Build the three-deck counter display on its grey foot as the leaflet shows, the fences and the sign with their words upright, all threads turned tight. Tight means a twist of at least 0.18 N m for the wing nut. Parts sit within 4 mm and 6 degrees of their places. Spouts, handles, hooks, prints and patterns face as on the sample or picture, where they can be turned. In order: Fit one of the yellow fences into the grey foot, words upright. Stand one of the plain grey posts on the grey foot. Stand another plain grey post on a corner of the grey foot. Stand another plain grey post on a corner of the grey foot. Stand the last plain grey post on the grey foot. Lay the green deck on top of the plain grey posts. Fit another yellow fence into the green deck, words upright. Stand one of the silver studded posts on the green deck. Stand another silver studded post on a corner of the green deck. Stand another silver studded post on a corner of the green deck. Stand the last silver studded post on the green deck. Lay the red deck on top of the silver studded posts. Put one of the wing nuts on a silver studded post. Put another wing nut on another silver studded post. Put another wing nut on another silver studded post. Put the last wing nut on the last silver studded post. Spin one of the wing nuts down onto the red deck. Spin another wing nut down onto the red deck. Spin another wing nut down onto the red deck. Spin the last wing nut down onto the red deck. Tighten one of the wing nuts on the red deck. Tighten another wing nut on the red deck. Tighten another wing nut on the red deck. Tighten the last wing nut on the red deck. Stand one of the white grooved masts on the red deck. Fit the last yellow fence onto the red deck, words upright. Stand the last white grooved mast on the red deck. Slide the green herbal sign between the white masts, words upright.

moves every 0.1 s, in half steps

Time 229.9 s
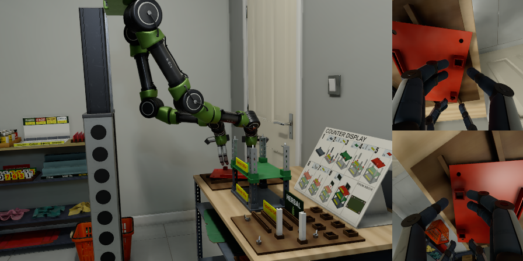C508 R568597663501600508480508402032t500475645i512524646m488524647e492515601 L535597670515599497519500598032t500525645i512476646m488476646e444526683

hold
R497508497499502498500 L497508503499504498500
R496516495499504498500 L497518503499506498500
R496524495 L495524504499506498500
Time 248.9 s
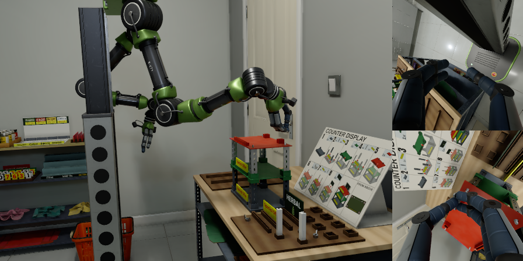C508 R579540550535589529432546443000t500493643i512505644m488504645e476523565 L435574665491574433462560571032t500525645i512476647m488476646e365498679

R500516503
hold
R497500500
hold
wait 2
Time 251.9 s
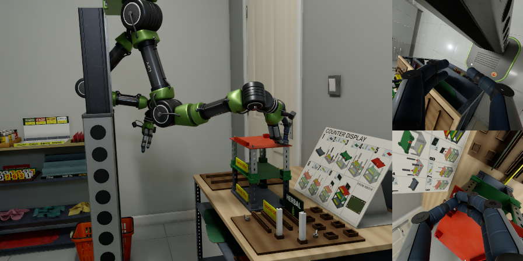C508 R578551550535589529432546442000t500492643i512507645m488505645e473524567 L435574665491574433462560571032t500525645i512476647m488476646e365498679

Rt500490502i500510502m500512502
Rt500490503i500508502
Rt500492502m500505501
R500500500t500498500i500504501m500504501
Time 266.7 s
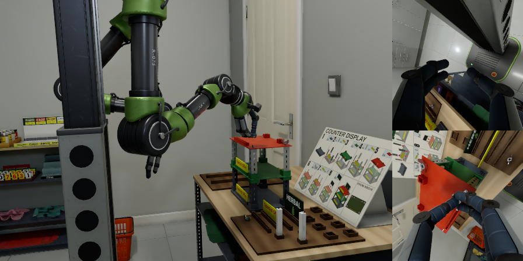C508 R548543544534589530432546442000t500493644i512504645m488507645e467527452 L456574546491574433463560571032t500525645i512476647m488476646e386498560

R502514499503500503500
R502514499
R500514500503500503500
R500514500
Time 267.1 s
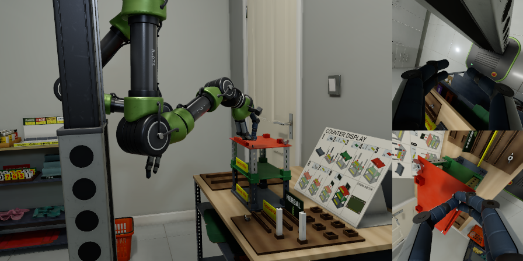C508 R548546544533589531431545443000t500493644i512504645m488507645e466527452 L456574546491574433463560571032t500525645i512476647m488476646e386498560

R500514500503500500500
R502514499503500500500
R502514499
R502514499501500502500
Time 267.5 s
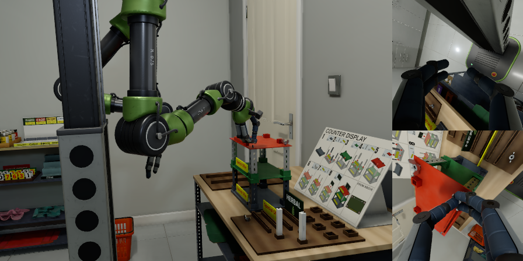C508 R548548544533589532431546444000t500493644i512504645m488507645e465526451 L456574546491574433463560571032t500525645i512476647m488476646e386498560

R500512500
R500512500
R500514500
R500512500
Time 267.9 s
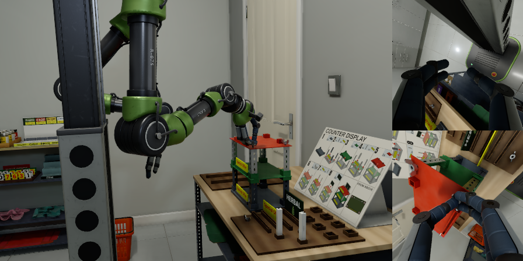C508 R548549544532589533431546444000t500493644i512503645m488507645e465526451 L456574546491574433463560571032t500525645i512476647m488476646e386498560

R499514498t500517490i500488494m500487494
R500500500500500500500t500521488i500486493m500485493
Rt500522487i500485492m500484492
hold
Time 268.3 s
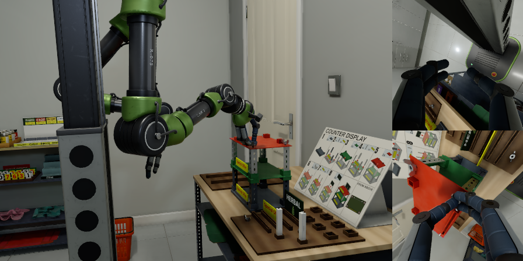C508 R548550544532589533431546444000t500493644i512503645m488507645e465526451 L456574546491574433463560571032t500525645i512476647m488476646e386498560

hold
hold
hold
Rt500520489i500487493m500486493
R502500499t500516492i500490495m500489495
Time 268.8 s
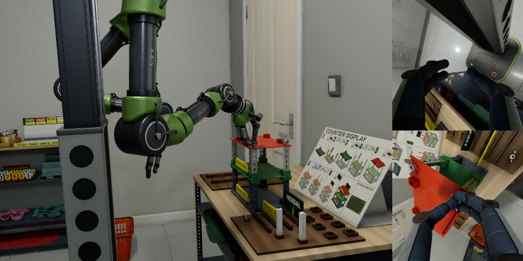C508 R548550544533589533431546444000t500493644i512503645m488507645e465526451 L456574546491574433463560571032t500525645i512476647m488476646e386498560

R503504500
R502506499
R500506497
R497506497t500518490i500488494m500487494
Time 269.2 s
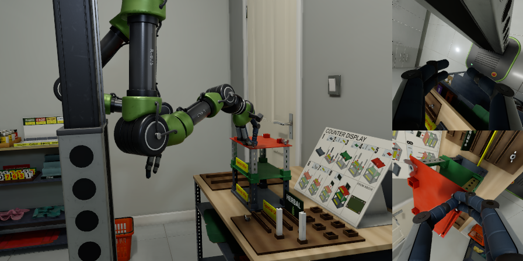C508 R548550544532589533431546444000t500493644i512503645m488507645e465526451 L456574546491574433463560571032t500525645i512476647m488476646e386498560

Rt500516492i500490495m500489495
R497502500
R498502501
R500504503
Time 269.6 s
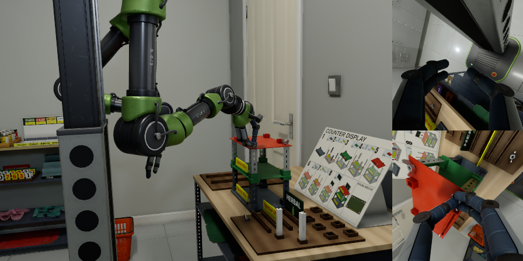C508 R548551544533589533431546444000t500493644i512503645m488507645e465526450 L456574546491574433463560571032t500525645i512476647m488476646e386498560

R503506503
R501506502t500518490i500488494m500487494
Rt500520487i500486492m500485492
Rt500523485i500484491m500483491
hold
Rt500523486
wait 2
R500500500500500500500t500521487i500486492m500485492
Rt500511494i500496497m500493497
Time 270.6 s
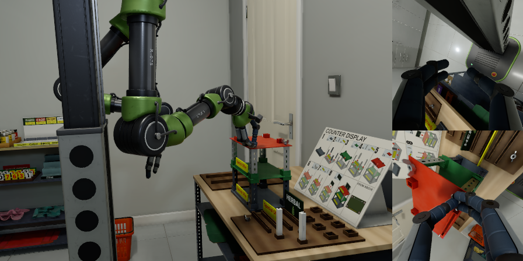C508 R548551544533589533431546444000t500493644i512503644m488507645e465526451 L456574546491574433463560571032t500525645i512476647m488476646e386498560

Rt500497500i500507501m500504501
Rt500490502i500512502m500509502
Rt500489502i500514503m500509502
Rt500489502i500510502
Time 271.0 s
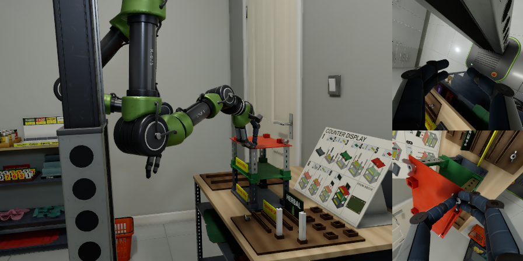C508 R548551545533589533431546444009t500486645i512512646m488513646e465526451 L456574546491574433463560571032t500525645i512476647m488476646e386498560

Rt500496501i500505501m500503501
hold
R502494499t500502500i500504501
R500480497498500501500m500502500
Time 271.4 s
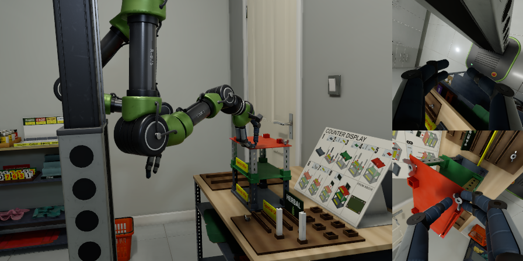C508 R548550545533589533431546444016t500483646i512515646m488515647e465526451 L456574546491574433463560571032t500525645i512476647m488476646e386498560

R500460497i500504501m500502500
R502442499i500501500m500501500
R510446487501510507500t500497500i500501500m500502500
R527470460500530523500
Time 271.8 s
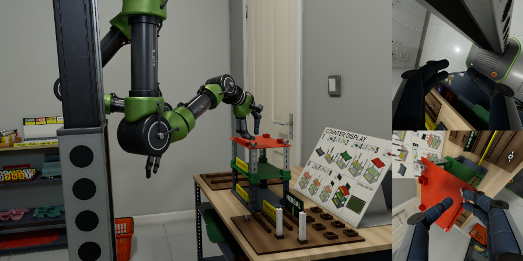C508 R549542543532589532429544446018t500482646i512517647m488517647e466527453 L456574546491574433463560571032t500525645i512476647m488476646e386498560

R546510432499552537500t500498500
R558548412497568544500
R560578403495576545500
R559594401494580543500
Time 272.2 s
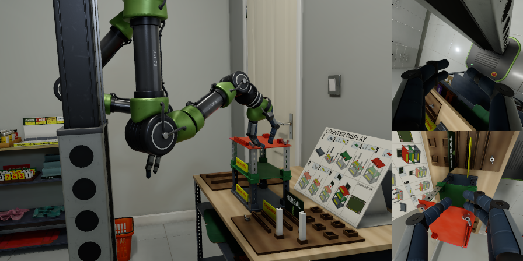C508 R558550529518596521405523477020t500481646i512518647m488518647e470527458 L456574546491574433463560571032t500525645i512476647m488476646e386498560

R556602401493582539500
R555604402492584535500
R553606400491584530500
R552606402490582529500
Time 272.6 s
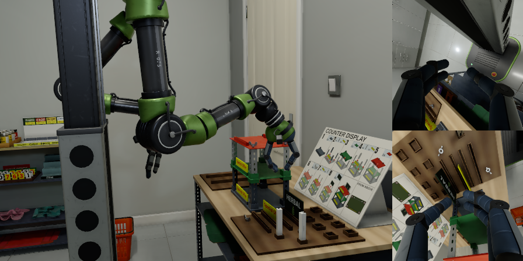C508 R567568512505599512403502525020t500481646i512518647m488518647e475527462 L456574546491574433463560571032t500525645i512476647m488476646e386498560

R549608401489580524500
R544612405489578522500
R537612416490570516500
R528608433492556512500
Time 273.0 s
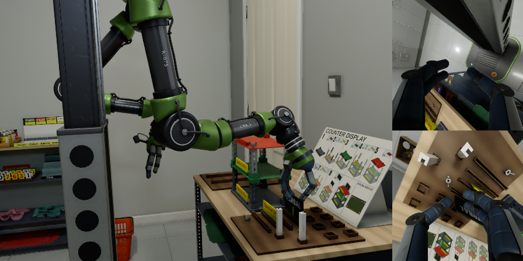C508 R574587497496600506424493564020t500481646i512518647m488518647e484526466 L456574546491574433463560571032t500525645i512476647m488476646e386498560

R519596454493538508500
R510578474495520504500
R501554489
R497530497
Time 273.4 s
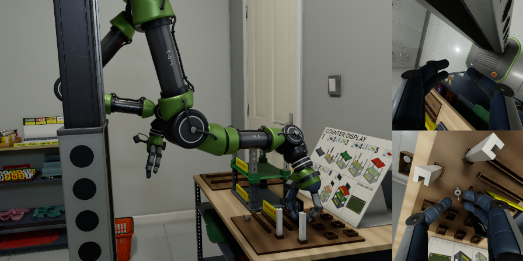C508 R576600492494600505432492573020t500481646i512518647m488518647e490525468 L456574546490574433462560571032t500525645i512476647m488476646e386498560

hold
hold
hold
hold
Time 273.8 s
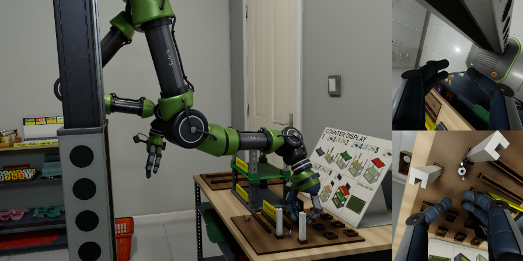C508 R576601492494600505432493573020t500481646i512518647m488518647e490525468 L456574546490574433463560571032t500525645i512476647m488476646e386498560

R483490508501496504500t500498500i500502500m500502500
R464480519502492509500
R435466537506484513500t500499500m500501500
R410458554508478517500
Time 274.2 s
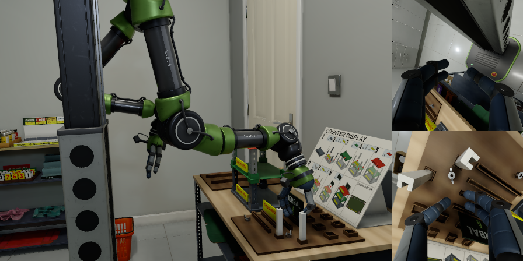C508 R569597496489599506429488569023t500479646i512520647m488519647e487526467 L456574546490574433462560571032t500525645i512476647m488476646e386498560

R393456571511470520500
R380460584514462520500
R375466590516458520500
R375478590518456519500
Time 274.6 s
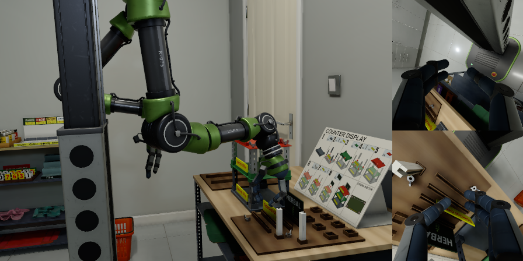C508 R549591510477597509418476551023t500480646i512520647m488519647e479527464 L456574546490574433463560571032t500525645i512476647m488476646e386498560

R391504578517460517500
R412534563516468513500
R445552540510480510500
R472554520507490505500
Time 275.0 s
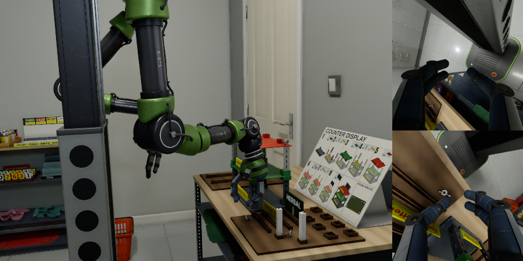C508 R535596520468594511412466534023t500480646i512520647m488519647e474527462 L456574546491574433463560571032t500525645i512476647m488476646e386498560

R492538506
hold
hold
hold
hold
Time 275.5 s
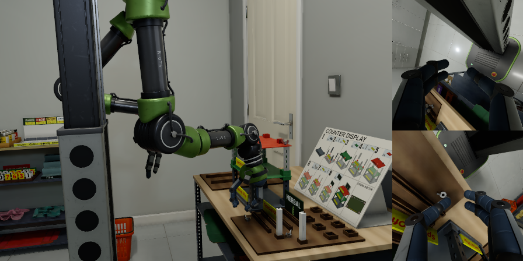C508 R535599521468594512412466533023t500480646i512520647m488519647e475527462 L456574546490574433463560571032t500525645i512476647m488476646e386498560

R499510498
R499518498
R499522498
R500520500
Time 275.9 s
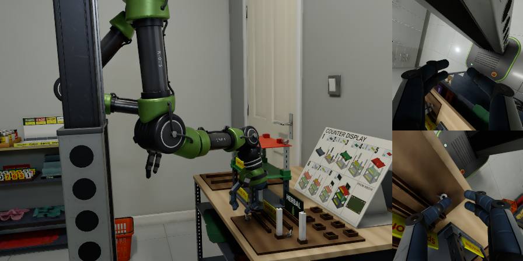C508 R535602521468594512412466533023t500480646i512520647m488519647e475527462 L456574546490574433463560571032t500525645i512476647m488476646e386498560

R500518500
R499518498
hold
hold
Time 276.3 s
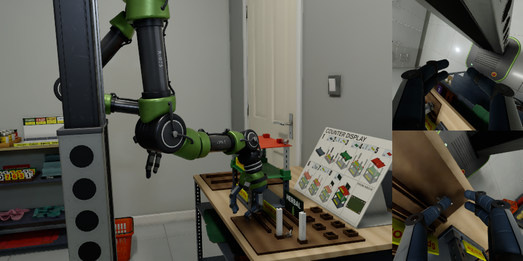C508 R535605521468594512412466533023t500480646i512520647m488519647e475527463 L456574546490574433463560571032t500525645i512476647m488476646e386498560

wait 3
R500502500
R500504500
hold
R496504495
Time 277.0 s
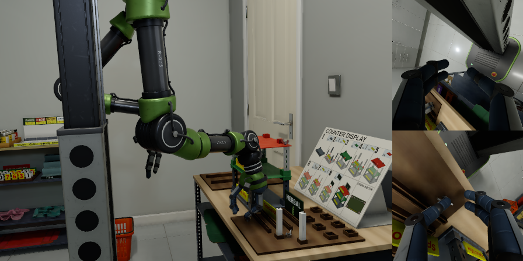C508 R535605521468594512412466533023t500480646i512520647m488519647e475527463 L456574546490574433463560571032t500525645i512476647m488476646e386498560

R490504490
R485504484
R479504481t500499500
R479504481
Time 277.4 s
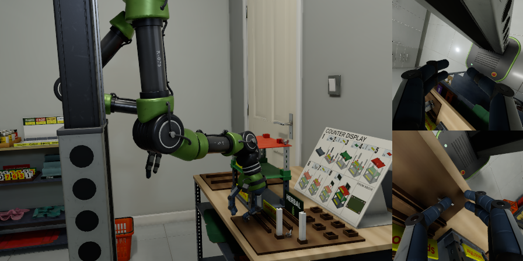C508 R533605519468594512412466533022t500481645i512520647m488519647e473527461 L456574546490574433463560571032t500525645i512476647m488476646e386498560

R478502479
R483502483t500498501
R488502489
R495502494t500497501
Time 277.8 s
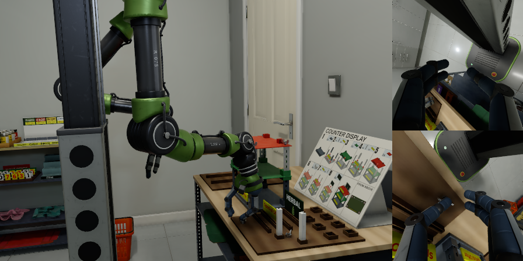C508 R530605516468594512412466533022t500481645i512520647m488519647e471527458 L456574546491574433463560571032t500525645i512476647m488476646e386498560

hold
hold
R499484498
R499466498
